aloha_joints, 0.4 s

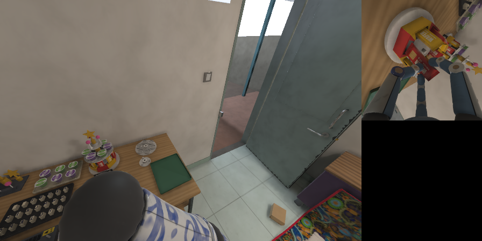R joints -68 25 -9 138 -106 40 159, 420 263 118, 77 0 -64, 64 1 77, 22, tips 0 -5 145, 24 12 146, -23 12 146. Torso joints 526. Base. Camera 34 107 771, 72 -42 -56, -50 -87 1
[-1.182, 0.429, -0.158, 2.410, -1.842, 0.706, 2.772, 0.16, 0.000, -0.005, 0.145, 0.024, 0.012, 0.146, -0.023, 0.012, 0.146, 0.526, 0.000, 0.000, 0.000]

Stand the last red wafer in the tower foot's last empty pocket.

[-1.250, 0.534, -0.149, 2.333, -1.668, 0.761, 2.612, 0.05, 0.000, -0.004, 0.145, 0.018, 0.011, 0.145, -0.018, 0.010, 0.144, 0.525, 0.000, 0.000, 0.000]
